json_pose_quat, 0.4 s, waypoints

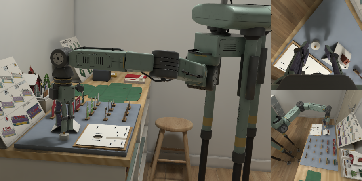R 805 53 77, 0 0 -100, 39 -92 0, 52. Base. Camera 958 1400 516, -30 -93 -22, -95 29 5
{"arm": {"position": [0.805, 0.053, 0.077], "rotation": [0.000, 0.980, 0.199, 0.001], "gripper": 0.052}, "base": [0.000, 0.000, 0.000]}

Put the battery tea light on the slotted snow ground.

{"arm": {"position": [0.799, 0.055, 0.077], "rotation": [0.001, 0.980, 0.199, 0.000]}}
